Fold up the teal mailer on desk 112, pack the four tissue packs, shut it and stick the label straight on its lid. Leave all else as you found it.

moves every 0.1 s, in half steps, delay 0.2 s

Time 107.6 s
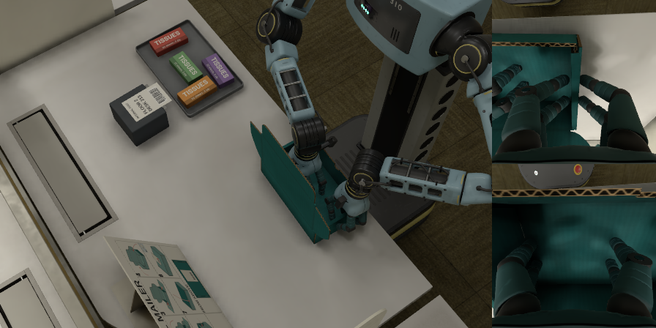C561 R531885456500600500553500415103t518440631i519559632m481559632r481440631e515825531 L554873423487599492554500416012t519514628i519486628m481486629r481514629e632802408

L523496475t500504502i500496502m500497502r500504502
L513516486503500494500t500504502i500496502m500496502
L502524496t500504501r500503501
L500524500t500502501i500497501m500497501
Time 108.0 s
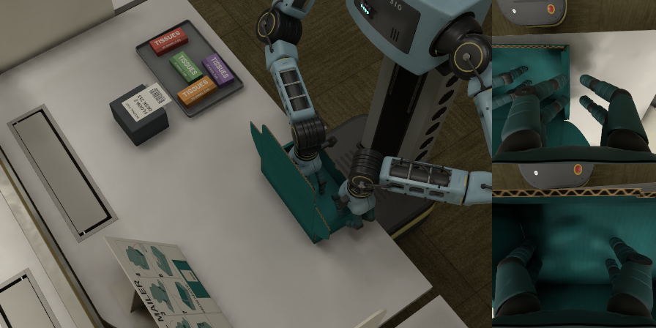C561 R531885456500600500553500415103t518440631i519559632m481559632r481440631e515825531 L558865420499600499554500416016t519516629i519484629m481484630r481517630e633798406

hold
L500516500m500497501
Li500496502m500496501
Li500495502m500495502
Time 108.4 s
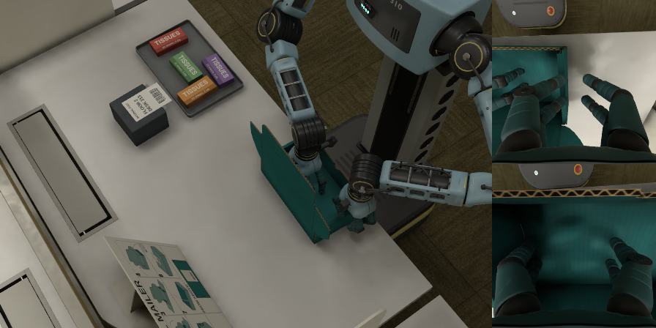C561 R531885456500600500553500415103t518440631i519559631m481559632r481440631e515825531 L559867420499600500553500415021t519520631i519483630m481483630r481520631e633799406

Li500494503m500494502
R498518504r500500501 L502510499t500503500i500491503m500491502r500503500
R498500504t500499500i500502500m500502500r500499501 L502490499i500490503m500490502
R498472504t500496500i500505500m500504500r500496501 L501468497498504501500i500489503m500489502
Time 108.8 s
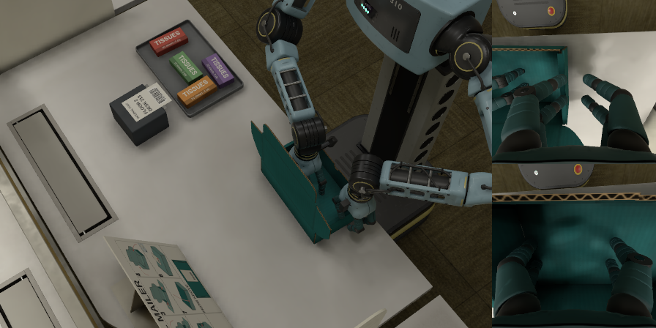C561 R531885456500600500553500415103t518440631i519559631m481559632r481440631e515825531 L559867420499600500553501415021t519520631i519483629m481483630r481520631e633799406

R499430503t500494500i500506500m500506500r500494500 L495450491501520511500i500490502m500491502
R504390500 L493440483504540523500i500498500m500499500
R522386478499500503500 L494440478506554531500i500503499m500504499
R533404461498502504500 L494444473508560534500i500505499
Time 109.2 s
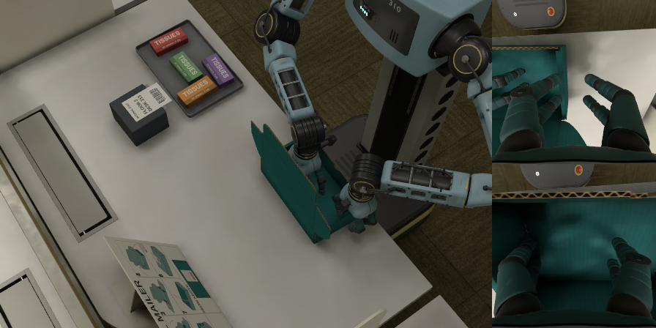C561 R531881456500600500553500415111t518437631i519563631m481563631r481437632e513825531 L558864419498600501550502414034t519523631i519473632m481473632r481523631e634797406

R509442495498504504500 L490448471508562534500
R469472550498504504500 L489450469508562534500
R435492597498504504500 L486448471508562534500
R426498616498504504500 L487446473508560534500
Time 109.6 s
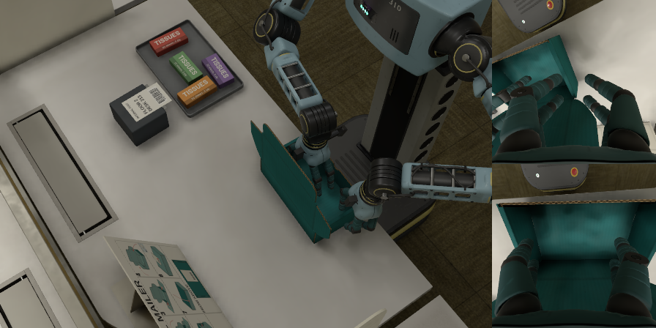C561 R534864452498600499552500415112t518434631i519566631m481566631r481434631e513820526 L557854414480598510517513402031t519523631i519476631m481476631r481523631e643787407

R423500620499506503500 L489446472506560535500
R425502619500506504500 L490450471506560535500
R426502616500504504500 L487454468509562536500
R424502617500504504500 L480460470509562536500
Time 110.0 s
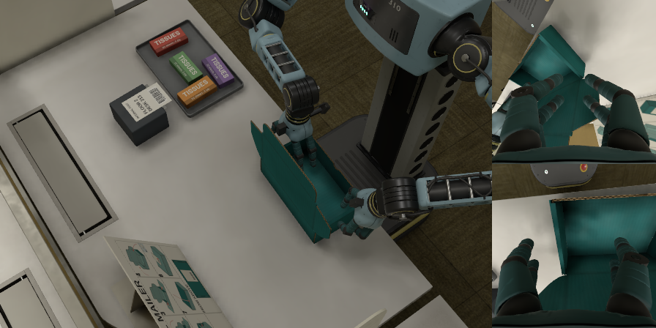C561 R522862470496600497550499413112t518434631i519566631m481566631r481434631e503823543 L554844409467591525478518404030t519523631i519477631m481476631r481523631e647781408

R422502618500504504500 L469470469508562534500
R425502614500504504500 L463482471508560534500e439550482
R436500598500504504500 L463490475505550529500
R449500580 L469494481505540525500
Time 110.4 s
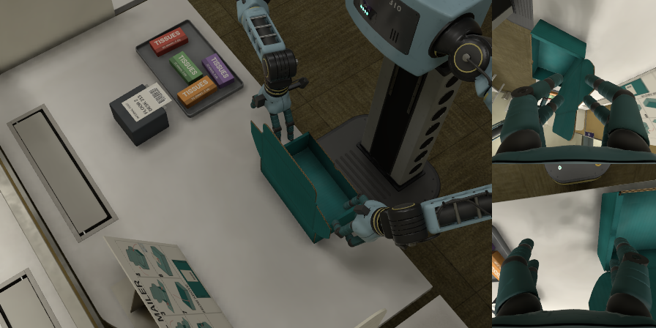C561 R509863489494600496547499412112t518434631i519566631m481566631r481434631e497822565 L551837404461581543441514420030t519523631i519477631m481476631r481523631e644784407

R458500568501504502500 L473494485502534520500
R461500564 L476494486503530517500e437568503
R450500577499504503500 L485496490501520511500e452566509
R437502596498504504500 L494502497
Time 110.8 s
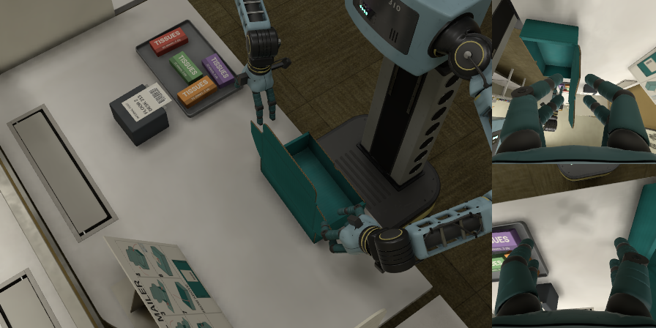C561 R499863504492600496546500411112t518434631i519566631m481566631r481434631e495816582 L545835400462573557420505440030t519523631i519477631m481476631r481523631e633791404

R430502611499504505500
R429502619499504505500
R430504620499504505500
R434504611
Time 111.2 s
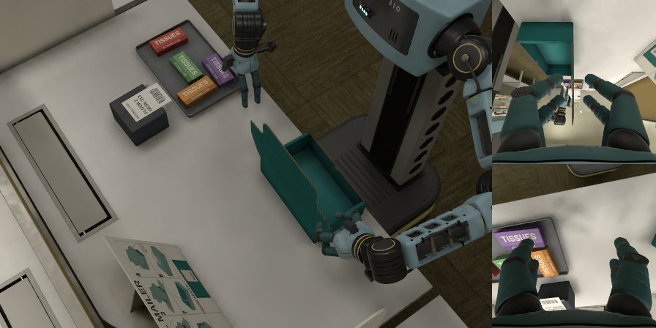C561 R489863519490599495543499410112t518434631i519566631m481566631r481434631e496807599 L542834398464570561415502448030t519523631i519477631m481476631r481523631e627800405

R455502579499502503500
R477500541501502502500
hold
hold
